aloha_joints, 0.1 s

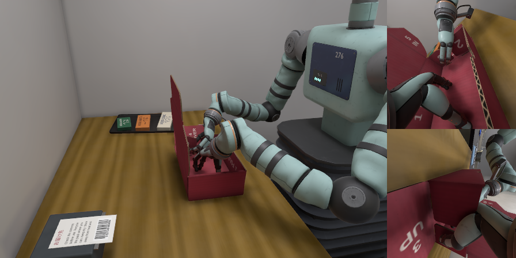R joints 8 19 -14 117 60 -70 -63, 458 -129 34, 74 -1 -67, 1 100 -1, 27, tips 12 18 104, 18 58 105, 3 57 105. L joints 37 25 -43 102 66 -78 19, 437 6 13, 2 -2 -100, -50 87 -3, 79, tips 13 7 104, 18 -86 105, 4 -85 105. Torso joints 290. Base. Camera 620 700 481, -18 -90 -40, -98 19 0
[0.648, 0.433, -0.747, 1.777, 1.144, -1.370, 0.331, 0.98, 0.013, 0.007, 0.104, 0.018, -0.086, 0.105, 0.004, -0.085, 0.105, 0.143, 0.335, -0.247, 2.035, 1.041, -1.219, -1.107, 0.33, 0.012, 0.018, 0.104, 0.018, 0.058, 0.105, 0.003, 0.057, 0.105, 0.290, 0.000, 0.000, 0.000]

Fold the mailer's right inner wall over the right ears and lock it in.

[0.647, 0.428, -0.756, 1.750, 1.147, -1.366, 0.316, 0.97, 0.013, 0.005, 0.105, 0.018, -0.085, 0.106, 0.004, -0.087, 0.107, 0.147, 0.335, -0.246, 2.032, 1.042, -1.219, -1.107, 0.31, 0.013, 0.020, 0.104, 0.018, 0.058, 0.105, 0.003, 0.058, 0.105, 0.289, 0.000, 0.000, 0.000]
